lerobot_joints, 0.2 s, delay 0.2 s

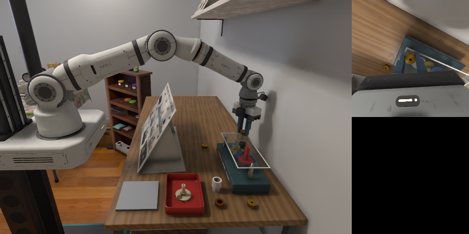R joints -6 65 52 0 64 -23, 780 79 921, -1 0 -100, 48 -88 -1, 26. Torso joints 568. Base. Camera 459 -706 1324, 4 92 -39, 100 -4 1
{"j1.pos": -6.2, "j2.pos": 64.6, "j3.pos": 51.9, "j4.pos": 0.2, "j5.pos": 63.9, "j6.pos": -22.7, "grip.pos": 24, "t1.pos": 567.8, "forward.pos": 0.0, "left.pos": 0.0, "turn_left.pos": 0.0}

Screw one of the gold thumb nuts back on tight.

{"j1.pos": -6.1, "j2.pos": 64.6, "j3.pos": 51.9, "j4.pos": 0.4, "j5.pos": 63.6, "j6.pos": 31.3, "grip.pos": 0, "t1.pos": 567.8, "forward.pos": 0.0, "left.pos": 0.0, "turn_left.pos": 0.0}
